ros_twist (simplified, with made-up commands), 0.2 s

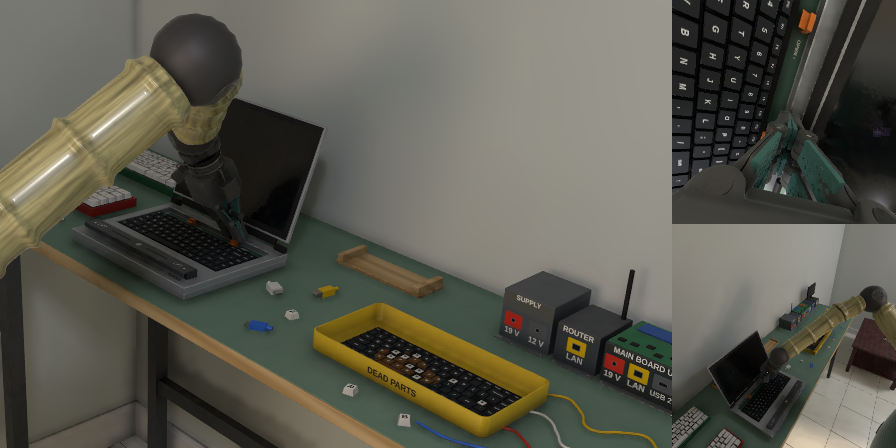R 728 235 44, 41 14 -90, 85 30 43, 0. Camera 31 -1442 779, 44 82 -37, 89 -45 7

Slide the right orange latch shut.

twist: {linear: {x: -0.010, y: 0.013, z: 0.024}, angular: {x: 0.00, y: 0.00, z: 0.00}}
gripper: {position: 0.000}
